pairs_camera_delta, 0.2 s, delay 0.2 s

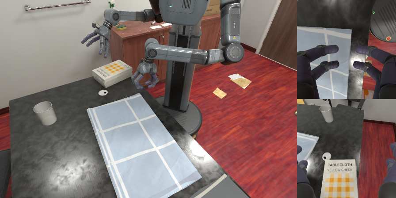R -373 -323 1213, -54 84 7, -67 -48 56, 151, tips 22 -114 156, 22 114 160, -22 116 159, -22 -116 159. L -33 -74 1150, -20 81 55, 87 -12 49, 38, tips 22 29 156, 22 -28 156, -22 -28 156, -22 27 156. Camera 784, 0 -76 -65

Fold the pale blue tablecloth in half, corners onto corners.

R: position x=-1 y=-1 z=+1 rotation rx=+0.0 ry=+0.0 rz=+0.0 thumb thumb_x=+0 thumb_y=-1 thumb_z=+1 index index_x=+0 index_y=+2 index_z=-2 middle middle_x=+0 middle_y=+0 middle_z=+0 ring ring_x=+0 ring_y=+0 ring_z=+0 | L: position x=-11 y=+46 z=+44 rotation rx=+2.9 ry=+3.8 rz=-3.8 grip=-1 thumb thumb_x=+0 thumb_y=-2 thumb_z=+0 index index_x=+0 index_y=+0 index_z=+0 middle middle_x=+0 middle_y=+0 middle_z=+0 ring ring_x=+0 ring_y=+0 ring_z=+0
